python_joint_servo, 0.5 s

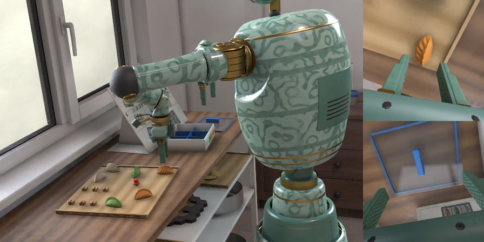R joints 84 25 -80 70 -139 108 164, 588 -166 124, 0 0 -100, -43 90 0, 110. L joints 100 72 -122 131 -134 79 81, 336 311 71, 0 0 -100, 64 -77 0, 42. Torso joints 299. Base. Camera -992 1359 740, 72 -62 -31, -67 -74 -9
right.servo_j([1.458, 0.432, -1.388, 1.225, -2.428, 1.884, 2.870])
right.gripper.move(0.110)
left.servo_j([1.740, 1.257, -2.138, 2.286, -2.345, 1.372, 1.418])
left.gripper.move(0.042)
torso.move(0.299)
base.move(0.000, 0.000, 0.000)

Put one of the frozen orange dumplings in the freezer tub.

left.servo_j([1.623, 1.207, -2.144, 2.199, -2.381, 1.254, 1.462])
